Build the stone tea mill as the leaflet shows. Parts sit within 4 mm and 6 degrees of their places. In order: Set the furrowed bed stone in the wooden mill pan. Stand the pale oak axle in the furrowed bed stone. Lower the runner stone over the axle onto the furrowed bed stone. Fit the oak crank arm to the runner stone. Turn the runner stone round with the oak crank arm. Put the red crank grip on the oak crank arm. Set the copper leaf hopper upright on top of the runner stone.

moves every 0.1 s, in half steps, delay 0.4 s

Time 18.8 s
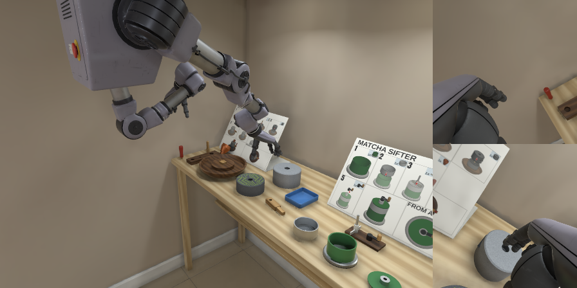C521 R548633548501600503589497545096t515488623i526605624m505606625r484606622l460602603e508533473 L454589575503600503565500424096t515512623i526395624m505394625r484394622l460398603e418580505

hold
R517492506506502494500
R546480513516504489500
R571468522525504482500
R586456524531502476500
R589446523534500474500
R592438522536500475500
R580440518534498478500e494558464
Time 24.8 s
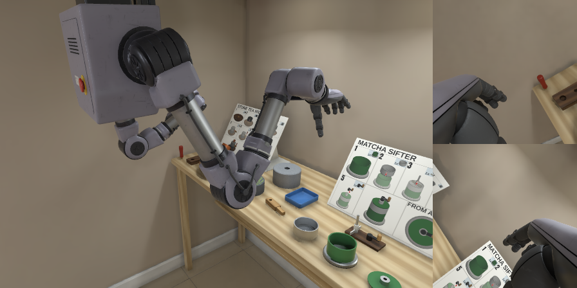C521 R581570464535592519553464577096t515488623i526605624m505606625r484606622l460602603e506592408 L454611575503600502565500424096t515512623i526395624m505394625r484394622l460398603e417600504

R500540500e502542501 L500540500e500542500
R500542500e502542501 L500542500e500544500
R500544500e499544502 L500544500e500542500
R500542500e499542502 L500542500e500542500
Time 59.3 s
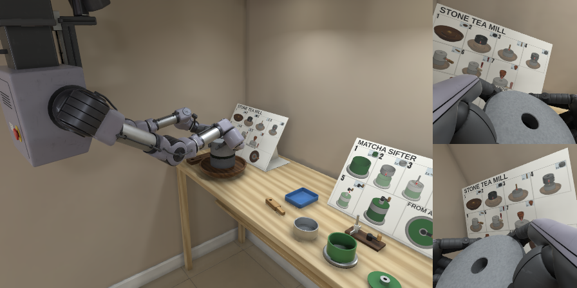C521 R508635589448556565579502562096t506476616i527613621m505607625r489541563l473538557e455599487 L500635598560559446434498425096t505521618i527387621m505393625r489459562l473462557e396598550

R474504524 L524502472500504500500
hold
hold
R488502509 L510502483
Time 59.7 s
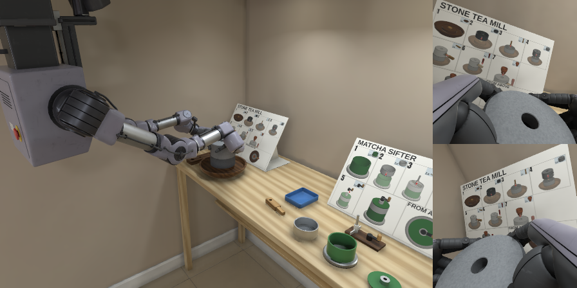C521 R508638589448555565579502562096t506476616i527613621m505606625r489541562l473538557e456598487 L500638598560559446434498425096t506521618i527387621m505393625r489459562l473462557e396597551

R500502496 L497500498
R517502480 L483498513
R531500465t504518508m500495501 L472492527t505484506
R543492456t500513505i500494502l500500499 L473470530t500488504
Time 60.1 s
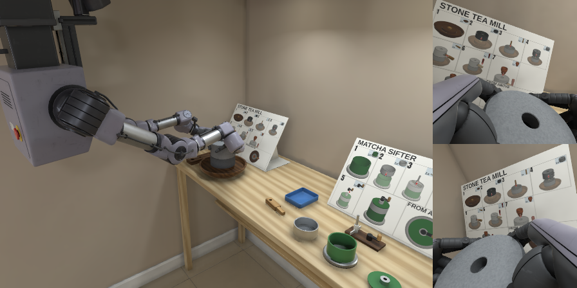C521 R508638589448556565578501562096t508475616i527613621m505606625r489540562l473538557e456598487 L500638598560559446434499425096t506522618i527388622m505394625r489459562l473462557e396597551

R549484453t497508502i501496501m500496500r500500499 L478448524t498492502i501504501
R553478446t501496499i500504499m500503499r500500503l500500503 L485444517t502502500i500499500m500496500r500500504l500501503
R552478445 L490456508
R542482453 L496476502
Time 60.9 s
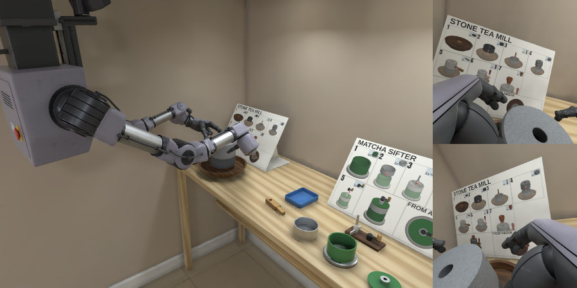C521 R522635574446556564577502563095t514491624i525601626m505603625r489540565l473538559e465599478 L493628605559559445433499426096t514509624i526397625m505396626r489460565l473462559e391600554

R497452475494498487500 L500478500t500491501i499507500m500505499
R490432454491496476500 L500474500t500489500i499510500m500508499
R488420439489494468500 L500480500t500489500i499510500m500510500
R484418422484492460500 L501488498t500489500i499509500m500510500
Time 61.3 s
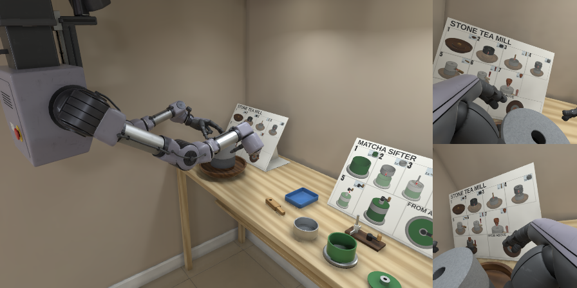C521 R525633571446555564577502564096t515489623i526603625m505604625r489540566l473538560e467599476 L493627605559559445433498426096t515510623i526396625m505395626r489460566l473463560e391600554

R480422413483490455500 Lt500489500i499510500m500511500
R478432408482490452500 Lt500495500i499510500m500511500
R478444405480490451500 Lt500496500i500504500m500505500
R478456405479490453500 Lt500497500i500504500m500505500
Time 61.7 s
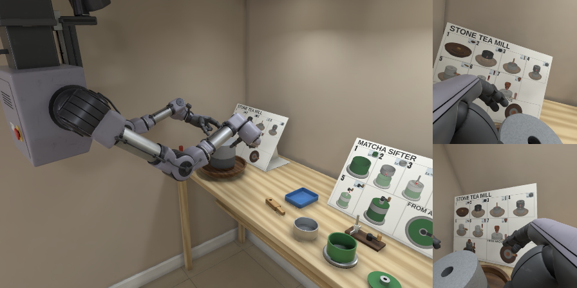C521 R524621562455567559576493565096t515489623i526604625m505604625r489540566l473538560e462608471 L493622605559559445433498426078t515498624i525407625m505403625r489460566l473463560e392600554

R478464408479488453500 Lt500496500m500502500
R478470405479488450500 Lt501482498i499509499m500509499r500500498l500500498
R477480409479490453500 Lt500499500i500501500m500502500r500501500l500500499
R478490412480490455500 Lt500503500i500498500l500500501
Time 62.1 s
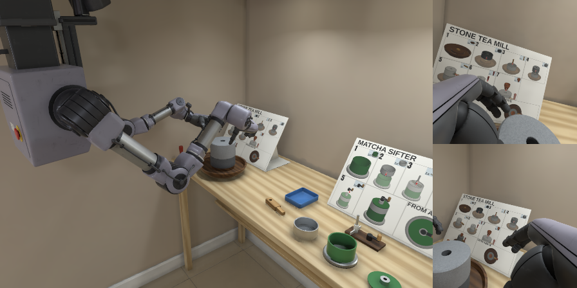C521 R520607542479586547567478571096t515489623i526604625m505604625r489540566l473538560e458615463 L493622605559559445433498426058t515489624i524418626m505416625r489460566l473463560e392600554

R482498421484492460500 Lr500500501l500500501
R486506438486494468500 Lt500504500
R489512456490494478500
R496508476494496487500
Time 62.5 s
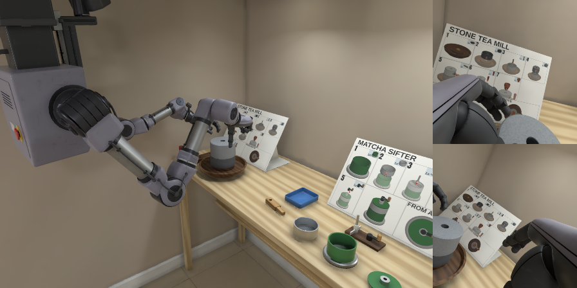C521 R516601522509594533552467579096t515489623i526604625m505604625r489540566l473538560e455621453 L493622605559559445433498426040t516478624i523424625m505422625r489460565l473463558e392600554

hold
hold
hold
hold
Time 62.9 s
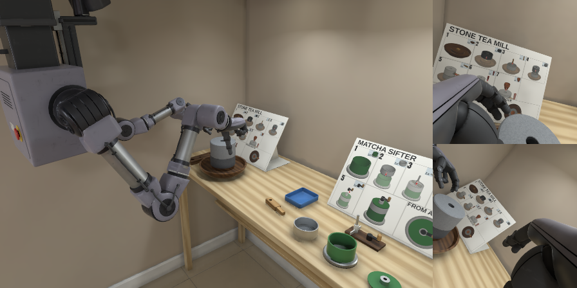C521 R514601509529592525540464584096t515489623i526604625m505604625r489540566l473538560e451626441 L493622605559559445433498426052t515486624i524420625m505420625r489460566l473463560e392600554

B501496494
B503489482
B504481469
R504500498 B506473457
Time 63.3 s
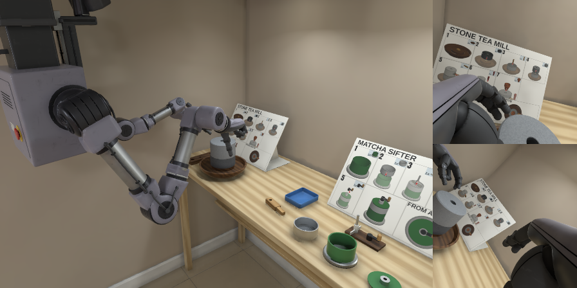C521 R514602508531592524538464585096t515489623i526604625m505604625r489540566l473538560e451626440 L493622605559559445433498426052t515486624i524420625m505420625r489460566l473463559e392600554

L501500498 B507466446
B508461438
B508457431
B509453424
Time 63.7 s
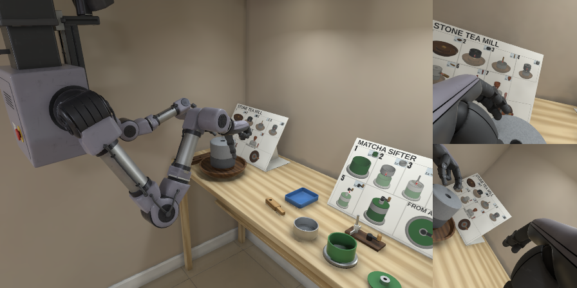C521 R519602499532592523542464583096t515489623i526604625m505604625r489540566l473538560e453626434 L502622597556559442429498429052t515486624i524420625m505420625r489460566l473463559e399600550

B509452422
B509450420
B508452423
B508454427
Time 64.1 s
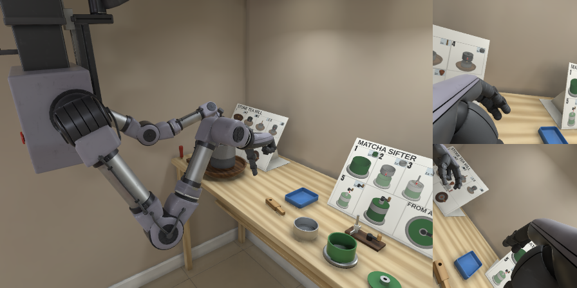C521 R536602462536592517556464574096t515489623i526604625m505604625r489540566l473538560e459626409 L537621561545559433418498443052t515486624i524420625m505420625r489460566l473463559e427599534

B508458433
B507463440
B506468448
B505475460
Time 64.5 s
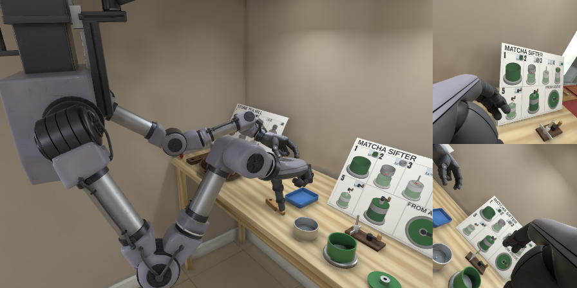C521 R547602409539592508572464559096t515489623i526604625m505604625r489540566l473538560e460626376 L571621506528559425407498464052t515486624i524420625m505420625r489460566l473463559e458599505

B504482471
B503490483
hold
hold
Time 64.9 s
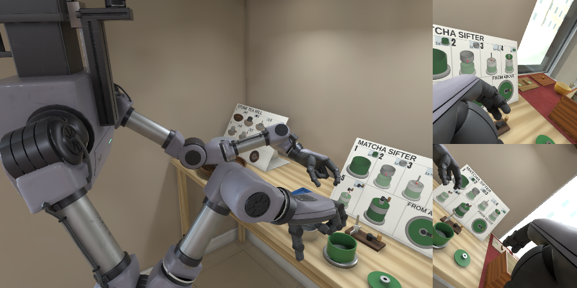C521 R547602367540592501581464546096t515489623i526604625m505604625r489540566l473538560e456626351 L588621458514559421402498481052t515486624i524420625m505420625r489460566l473463559e477599478

hold
hold
hold
hold
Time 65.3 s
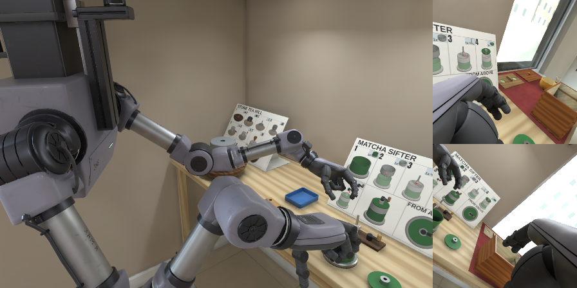C521 R546602354540592499584464541096t515489623i526604625m505604625r489540566l473538560e453626343 L592622442510559420401498487052t515486624i524420625m505420625r489460566l473463559e482600468

hold
L490494517510498503500
L477488535520496505500
L465488554533496508500
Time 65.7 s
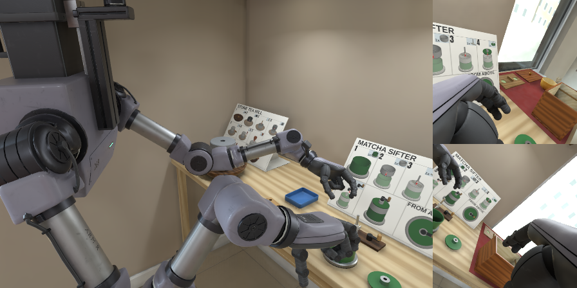C521 R546602355540592499584464541096t515489623i526604625m505604625r489540566l473538560e454626344 L592622443510559420401498486052t515486624i524420625m505420625r489460566l473463559e482600469

L458494566540494510500
L453500574546492513500
L448510579549492515500
L447518580551492516500
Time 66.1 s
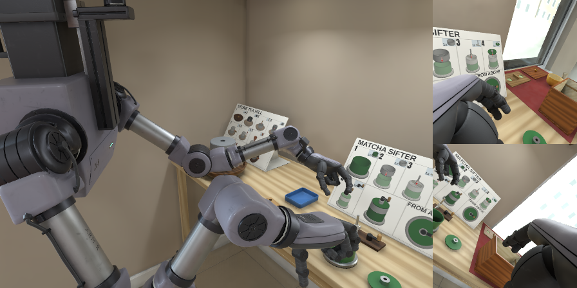C521 R546602355540592499584464541096t515489623i526604625m505604625r489540566l473538560e454626344 L589620449510567427401498484052t515486624i524420625m505420625r489460566l473463559e480602469

L447526580552492515500
L448532579552494515500
L447540580551494516500
L449548581551492516500
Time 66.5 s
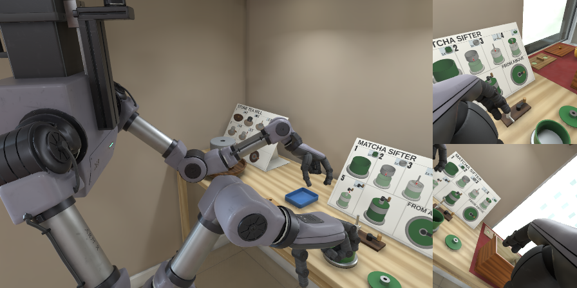C521 R546602355540592499584464541096t515489623i526604625m505604625r489540566l473538560e454626344 L578622466507588454403495477052t515486624i524420625m505420625r489460566l473463559e477606468

L450558580550492514500
L449570577550492514500
L451580573547494514500
L460584562539494512500
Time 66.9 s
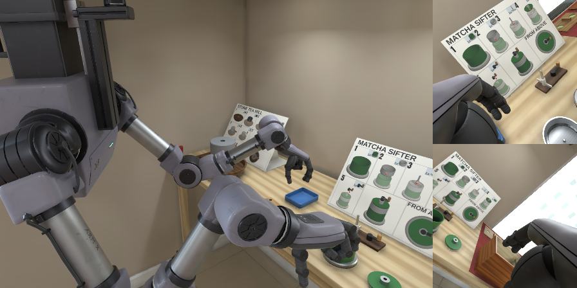C521 R546602355540592499584464541096t515489623i526604625m505604625r489540566l473538560e454626344 L567630484499599488405495470052t515486624i524420625m505420625r489460566l473463559e472610467

L467584550534496509500
L478568533522498506500
L487550518514498504500
L496528511
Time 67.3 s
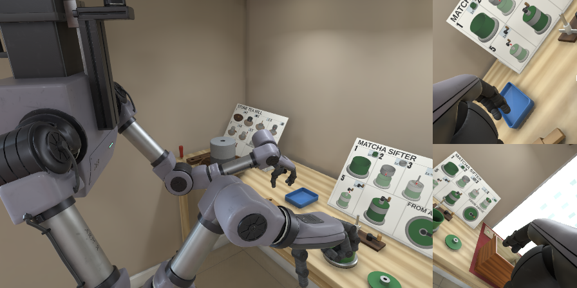C521 R546602355540592499584464541096t515489623i526604625m505604625r489540566l473538560e454626344 L557644501489597521407498463052t515486624i524420625m505420625r489460566l473463559e464617467

hold
hold
hold
L499518497t500496500i500503500m500503500
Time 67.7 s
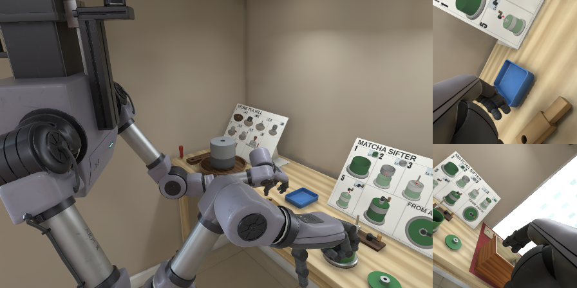C521 R546602355540592499584464541096t515489623i526604625m505604625r489540566l473538560e454626344 L553657508485593535408500461052t515486624i524420625m505420625r489460566l473463559e459621468

L499534497500502500500t500494500i500505500m500505500
L498542499
L500536500t500496500i500505500m500505500
L500532500t500497500i500505500m500505500
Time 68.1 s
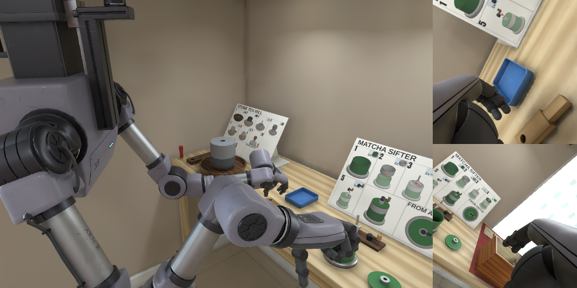C521 R546602355540592499584464541096t515489623i526604625m505604625r489540566l473538560e454626344 L553658508485592535408500461052t515486624i524420625m505420625r489460566l473463559e459621469

L500528500t500497500i500505500m500505500
L500516500t500497500i500505500m500505500
L500506500t500497500i500505500m500505500
Lt500496500i499505500m500505500
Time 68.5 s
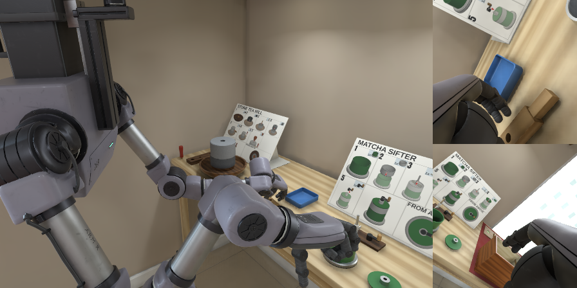C521 R546602355540592499584464541096t515489623i526604625m505604625r489540566l473538560e454626344 L553666508485592535408500462040t515480624i523426625m505426625r489460566l473463559e458622469

Li499505500m500505500
Lt500496500i499505500m500505500
Lt500501500i500501500m500505500
Lt500494499i500503499m500502499r500500499
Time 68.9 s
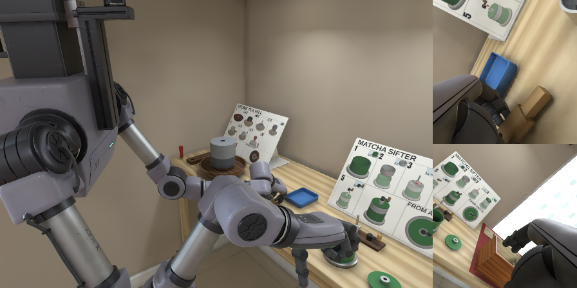C521 R546602355540592499584464541096t515489623i526604625m505604625r489540566l473538560e454626344 L553669508485592535408500462030t515477624i522432625m505432625r489460566l473463559e458622469

Lt501483495i499508497m500506497r500500497l500500498
Lt502472491i499513496m500510495
Lt503472490i499514495m500512494r500500497l500500497
Li499515495m500513494r500500497
L500494500t503473491l500500498
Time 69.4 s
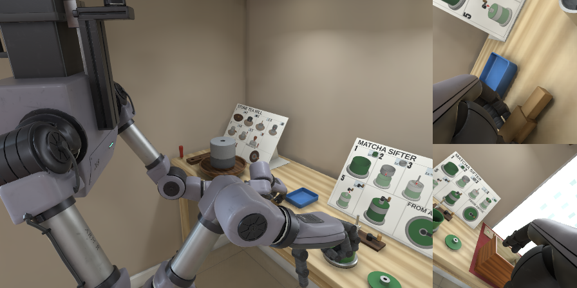C521 R546602355540592499584464541096t515489623i526604625m505604625r489540566l473538560e454626344 L553669508485592535408500462026t515476624i522435626m505436626r489460566l473463559e458622469

L500472500r500500497l500500498
L501446503r500500497l500500498
L500418512
L497400521500502500500r500499497l500499498
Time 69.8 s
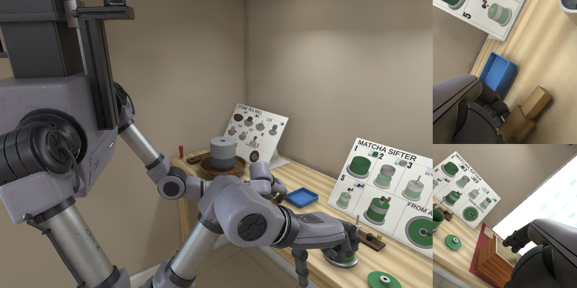C521 R546602355540592499584464541096t515489623i526604625m505604625r489540566l473538560e454626344 L553669508485592535408500462022t515473624i522436625m505436625r489460562l473462556e458622469

L490392536500504500500
L487396548500506500500
L484400565500506500500t504472491r500499499l500499498
L481408575499508502500
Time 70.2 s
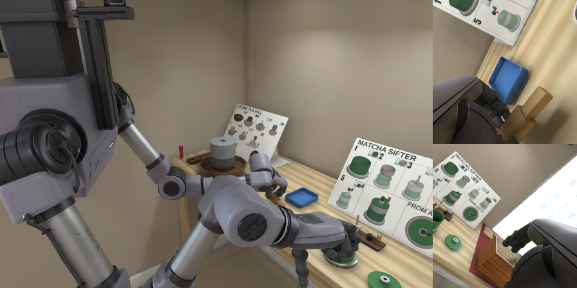C521 R546602355540592499584464541096t515489623i526604625m505604625r489540566l473538560e454626344 L553659509486593535408500462022t515474624i522436625m505436625r489460559l473463554e458622469

L478420587501510503500
L476434595502510501500
L473450600500510500500
L473466596499510502500
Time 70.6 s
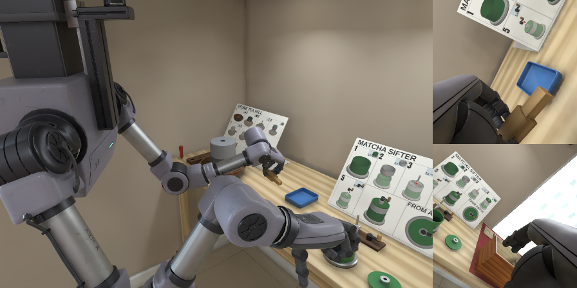C521 R546602355540592499584464541096t515489623i526604625m505604625r489540566l473538560e454626343 L550637518488593536406501466022t515473624i522436625m505436625r488459557l473461552e460620477

L478486580500508500500
L486504555500506500500
L492508528
hold
